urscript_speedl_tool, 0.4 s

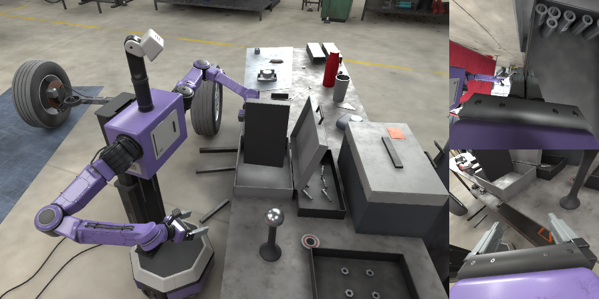R -137 950 746, 66 44 60, 67 1 -74, 94. L 74 913 1248, -17 55 -82, 98 -1 -21, 8. Camera 1933, -2 63 78, 100 3 0

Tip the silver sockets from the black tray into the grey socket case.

speedl(in_tool([0.000, 0.000, 0.000, 0.00, 0.00, 0.00]), a=5) # right
rq_move(0) # right
speedl(in_tool([0.031, 0.002, -0.032, 0.00, -0.41, 0.00]), a=5) # left
rq_move(255) # left
